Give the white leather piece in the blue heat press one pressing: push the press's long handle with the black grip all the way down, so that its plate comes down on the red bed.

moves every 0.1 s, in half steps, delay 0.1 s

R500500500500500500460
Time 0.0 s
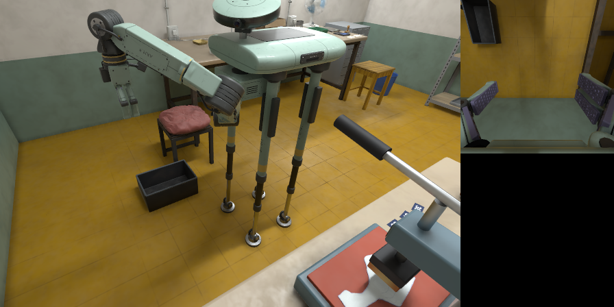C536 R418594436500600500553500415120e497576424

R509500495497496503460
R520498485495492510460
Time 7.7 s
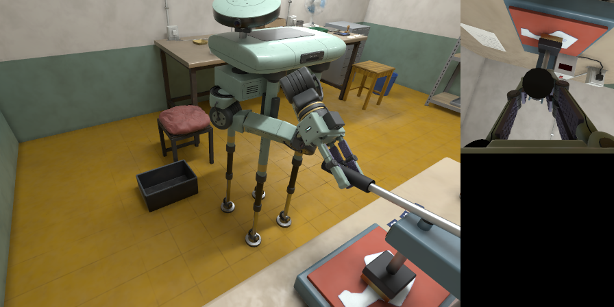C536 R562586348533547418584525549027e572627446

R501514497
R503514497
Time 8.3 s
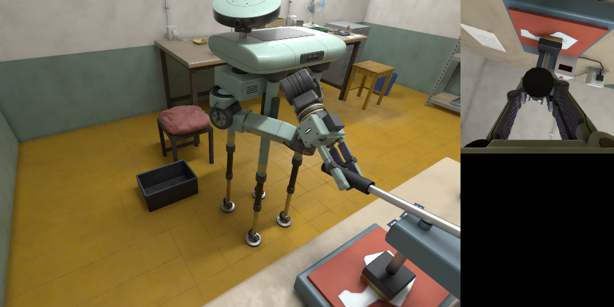C536 R562587347533547418584525548027e572628447

hold
R503516497
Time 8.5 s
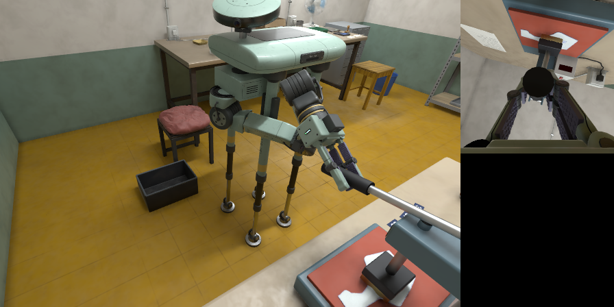C536 R562588347533547418584525548027e572628447

hold
R503516497
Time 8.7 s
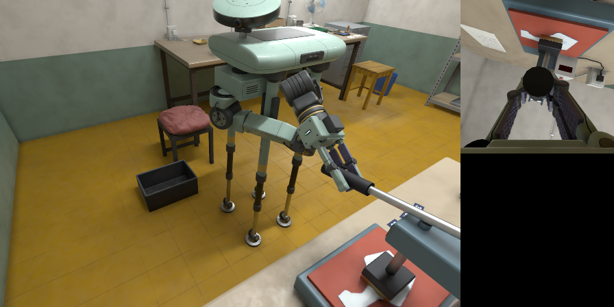C536 R562588347533547418584526548027e573629447

hold
hold
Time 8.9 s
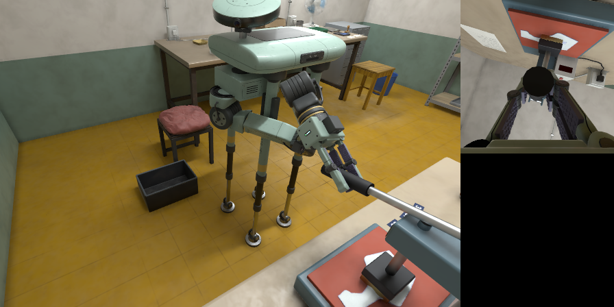C536 R562588347532547418584526548027e573629447

hold
R501512497
R501510497
hold
R501508497
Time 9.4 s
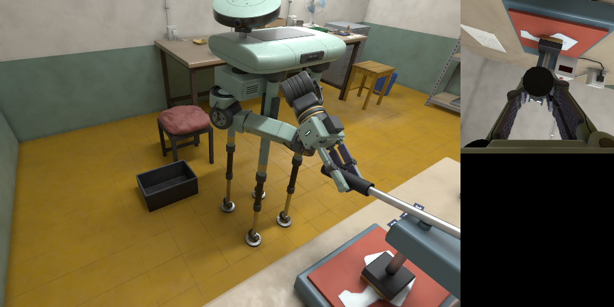C536 R562588347532547418584526548027e573629447

R501508497
R501508497
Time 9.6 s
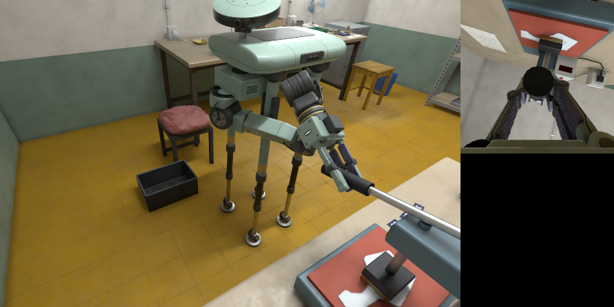C536 R562588347532548418584526548027e572628447

R501508497
R501506497
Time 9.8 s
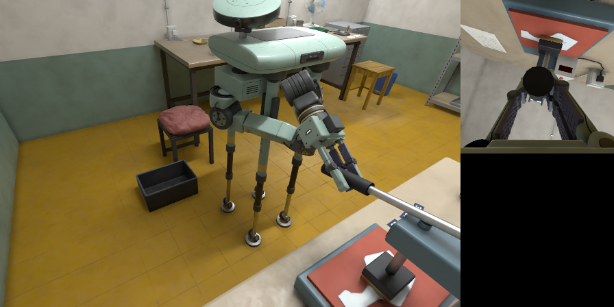C536 R562588347532548418584526548027e572628447

hold
R501506497
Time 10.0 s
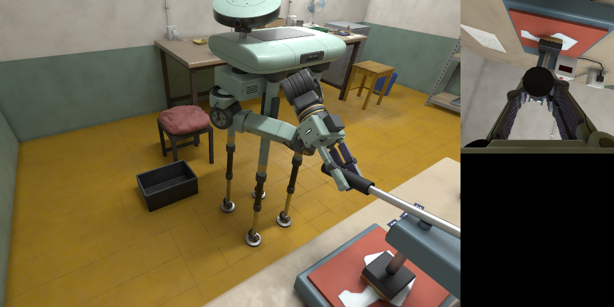C536 R562587347532548418584526548027e572628447

hold
R502506499
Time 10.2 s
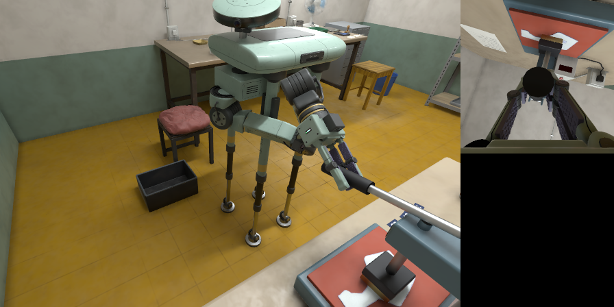C536 R562587347532548418584526548027e572627447

hold
R502506499
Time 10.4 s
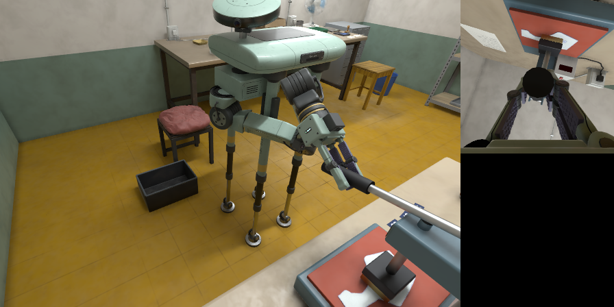C536 R562587348532548418584526548027e572627447

hold
R502506499
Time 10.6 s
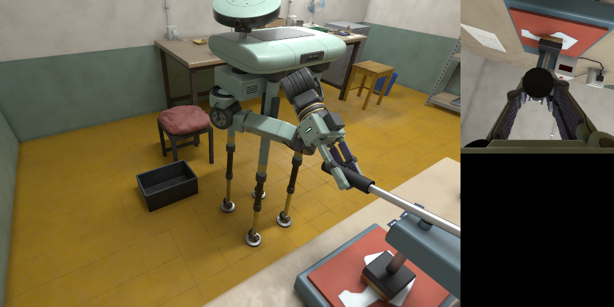C536 R562586348532548418584526548027e572627447

R502506499
R502506499
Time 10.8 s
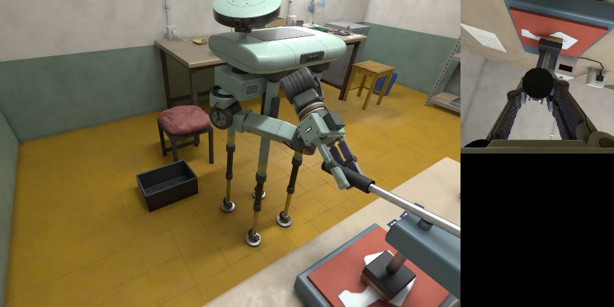C536 R562586348532548418584526548027e572627447

R502506499
R502502499
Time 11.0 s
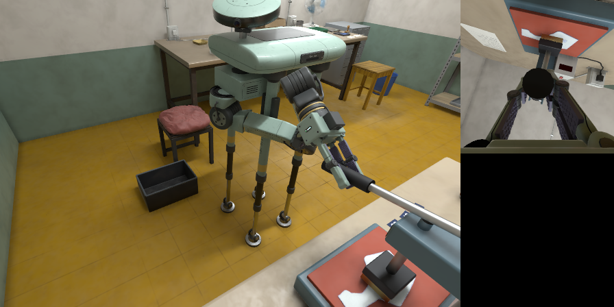C536 R562586348532548418584526548027e572626447

R502496499
R501488502505502503500
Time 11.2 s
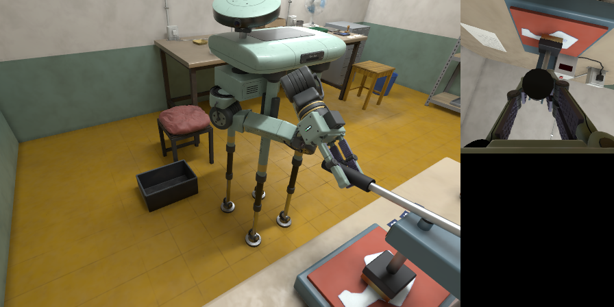C536 R562585348532548418584526548027e572625446

R501482502510502505500
R501470502513502508500
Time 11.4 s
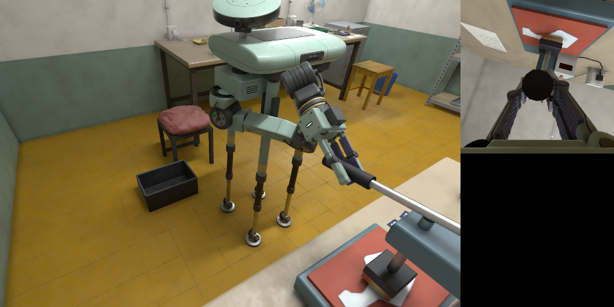C536 R562583348532550419583526549027e572624446

R501460502516502510500e485432494
R501452502520502510500e481414500
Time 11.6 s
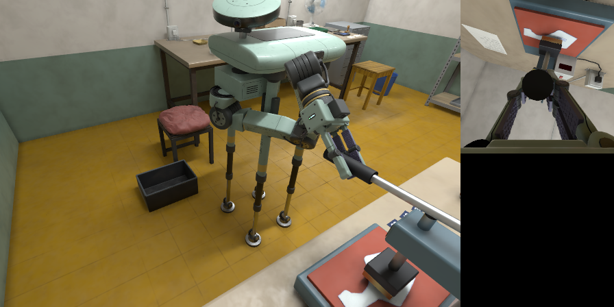C536 R561578349529556423582527550027e570615445

R502448499520502510500e472404499
R501452497518500509500e472412505
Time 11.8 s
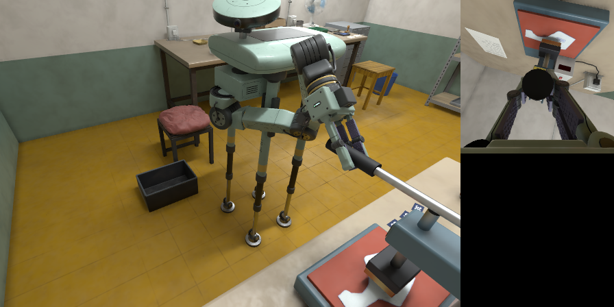C536 R561573349527562426581526552027e568610444

R503458497515500508500
R503468497511502507500
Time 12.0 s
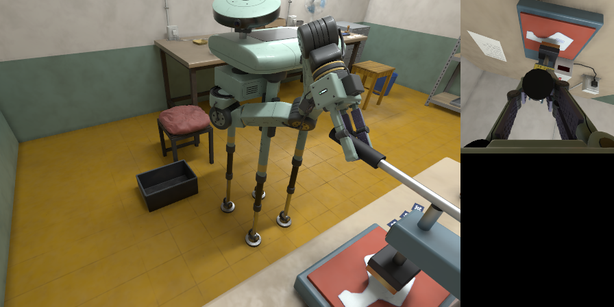C536 R561568349525567430580526554027e565600445

R503480497508502504500
R504486499505502503500
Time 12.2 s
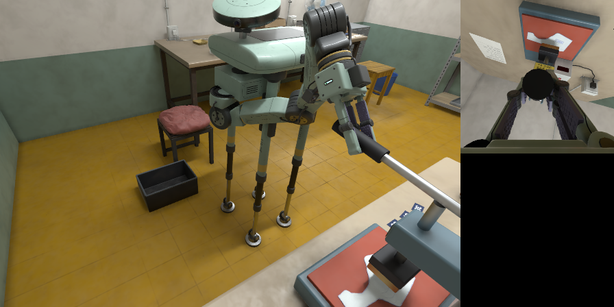C536 R562564348523571433580526555027e560592443

R502492499503502501515e489494491
Re496504493
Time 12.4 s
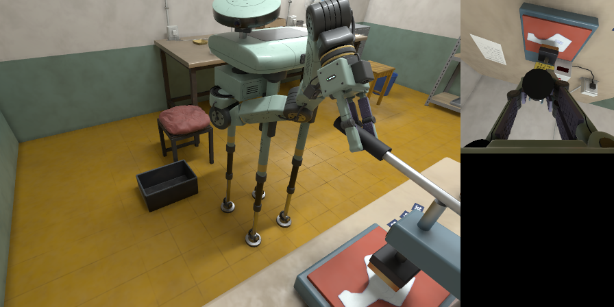C536 R562563348522572434579526555027e559591443

hold
hold
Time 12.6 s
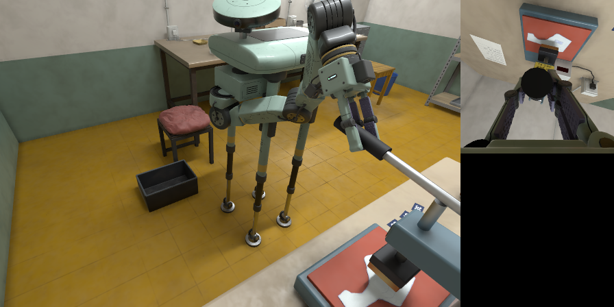C536 R562563348522572434580526555040e559591442

hold
hold
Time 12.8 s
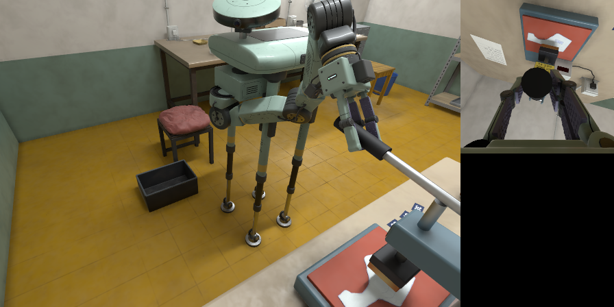C536 R562563348522572434580526554042e559591442

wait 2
R486494521498498501540
R471486545494498502540
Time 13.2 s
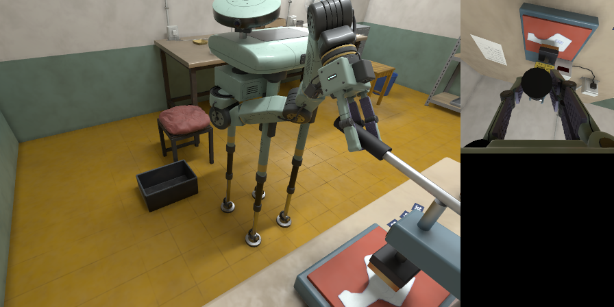C536 R561563350522572434579526555042e559591443

R456482565492498501540
R445484577492496501540e530500539
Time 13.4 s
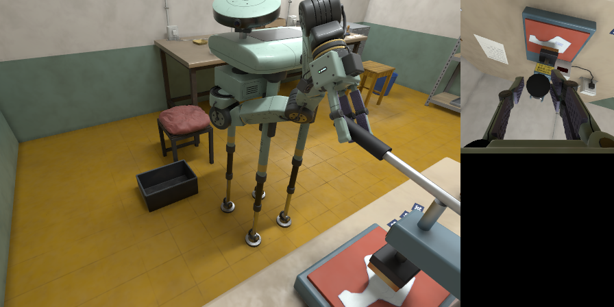C536 R556561357522569431579528554052e562593446

R433490577492496503540e525498536
R423494572491496503540
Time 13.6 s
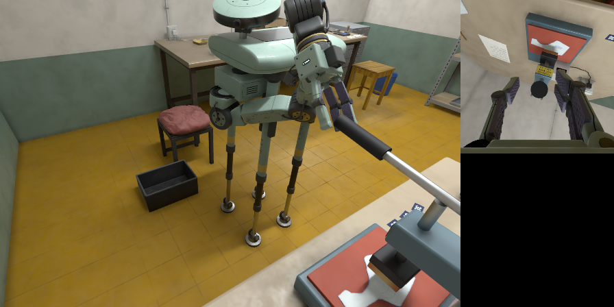C536 R551560363524567430578530555065e564593448

R421504556492498503540
R425508540494498502540
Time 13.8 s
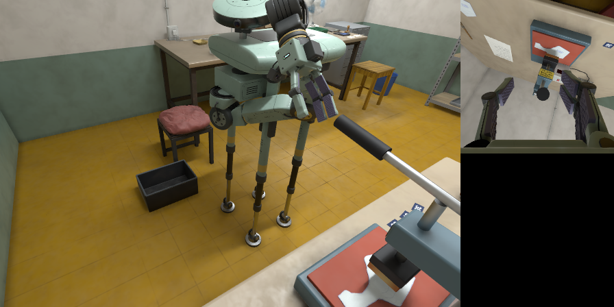C536 R541559371524564427577533554087e566593451

R435508526494498502533e495494497
R448508515496498501500e496492499
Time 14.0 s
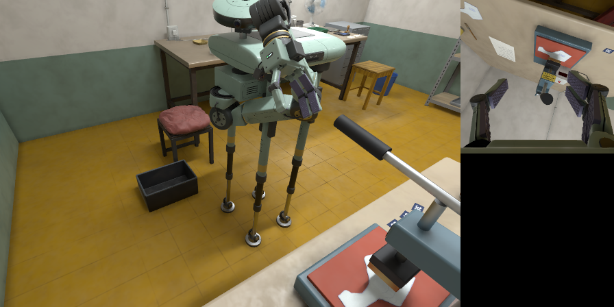C536 R534560374524562426577535554104e566593451

R473506507
R490502501
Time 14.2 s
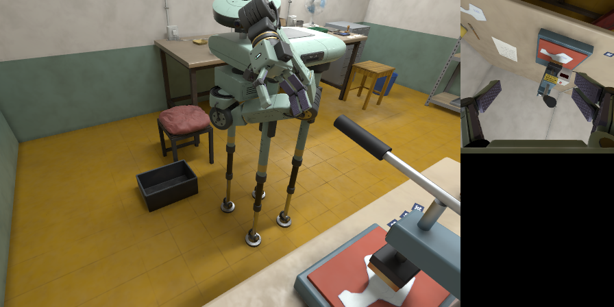C536 R531561375525562425576535554117e566592451

hold
hold
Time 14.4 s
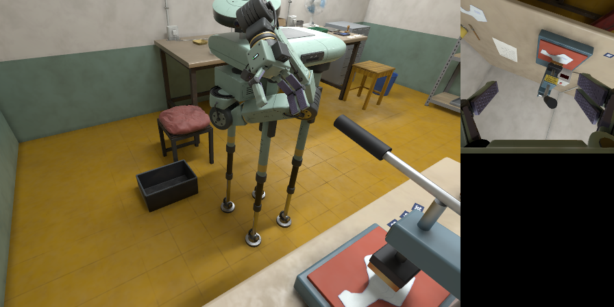C536 R530561375525562426576535555120e565592451

hold
hold
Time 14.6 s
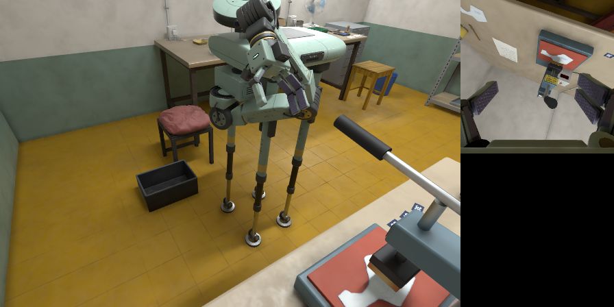C536 R530561375524562426576535554120e565592450

hold
hold
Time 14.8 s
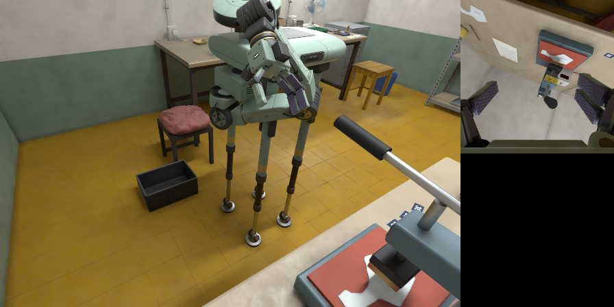C536 R530561375524562426576535554120e565592450

hold
hold
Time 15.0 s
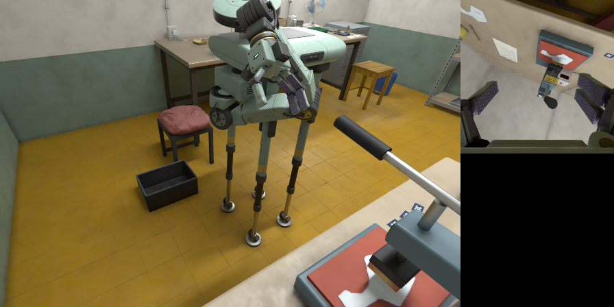C536 R530561375524562426576535554120e565592450

hold
hold
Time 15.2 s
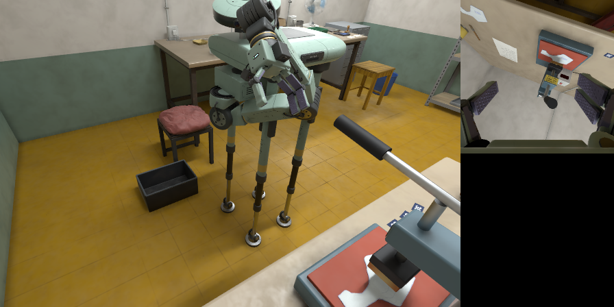C536 R530561375524562426576535554120e565592450

done
